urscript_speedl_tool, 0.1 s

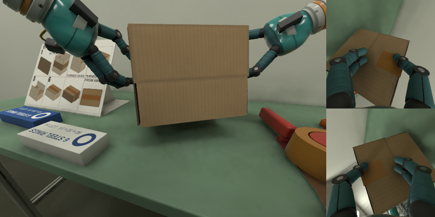R 192 -4 345, -73 53 44, 21 78 -59, 59, tips 0 -38 146, 12 38 146, -12 39 146. L -87 7 293, 50 56 66, -1 -76 65, 59, tips 0 38 146, 12 -38 146, -12 -38 147. Base. Head -8 22. Camera 174, 0 37 93, 100 0 0

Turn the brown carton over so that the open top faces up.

speedl(in_tool([-0.012, -0.025, -0.015, -0.49, -0.04, 0.41]), a=5) # right
rq_move(131) # right
set_thumb([0.000, -0.011, -0.006]) # right
set_index([0.000, 0.000, 0.000]) # right
set_middle([0.000, -0.011, 0.000]) # right
speedl(in_tool([-0.015, 0.023, -0.018, 0.47, -0.10, -0.44]), a=5) # left
rq_move(125) # left
set_thumb([0.000, 0.000, 0.000]) # left
set_index([0.000, 0.000, 0.000]) # left
set_middle([0.000, 0.000, 0.000]) # left
set_base([0.000, 0.000, 0.00])
set_head([0.00, 0.00])
